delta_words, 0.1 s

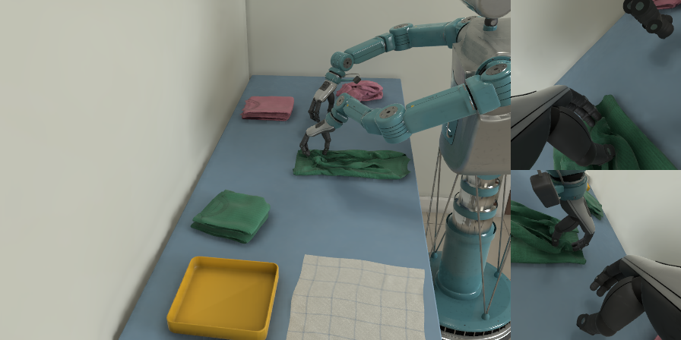R 227 874 1837, 0 100 -1, -82 0 -58, 43, tips 15 18 124, 21 76 126, 4 76 126. L 185 937 1672, 0 100 -1, 99 0 -14, 44, tips 15 -17 124, 21 -76 125, 4 -76 125. Base. Camera 966, -2 52 86, 100 4 0

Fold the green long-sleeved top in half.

R open 1t500500500i500499500m500500500 L left 4 away 1 tipaway 0t500500500i500500500m500500500
